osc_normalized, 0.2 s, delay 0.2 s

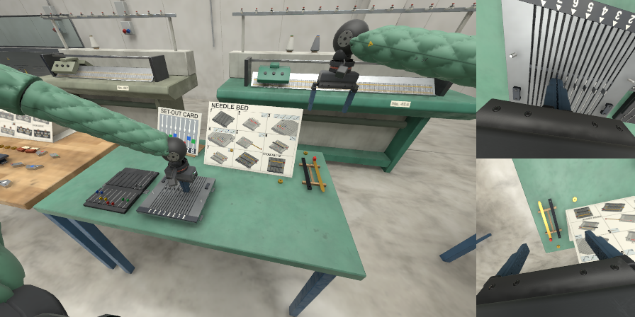R 803 -184 369, 0 0 -100, 0 100 0, 110. L 578 332 60, 4 0 -100, 1 100 0, 1. Base. Head 12 37. Camera 149 19 589, 78 16 -60, 20 -98 0

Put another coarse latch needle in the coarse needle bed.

[0.000, 0.000, 0.000, 0.000, 0.000, 0.000, -1.00, 0.006, 0.000, -0.011, 0.001, 0.053, 0.000, 1.00, 0.000, 0.000, 0.000, 0.000, 0.000]
